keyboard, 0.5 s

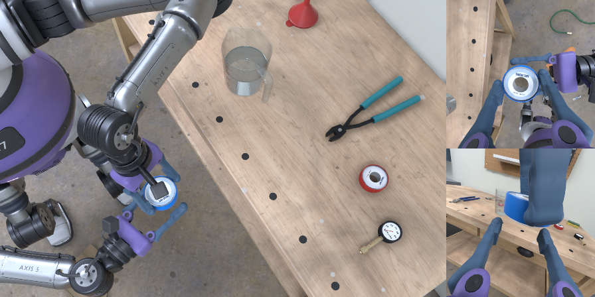R -115 856 242, 64 0 77, 77 0 -64, 67. L -120 795 237, 26 95 -18, -57 0 -82, 63. Camera 984, 0 93 38, 100 0 0

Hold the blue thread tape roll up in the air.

R> r22 L> x13
